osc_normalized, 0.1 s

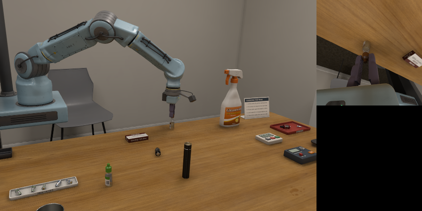R 588 -337 74, 0 1 -100, -68 -73 -1, 15. Camera 31 -1293 431, 44 85 -28, 89 -45 3

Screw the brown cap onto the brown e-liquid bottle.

[0.000, 0.001, -0.017, 0.000, 0.000, 0.000, 1.00]
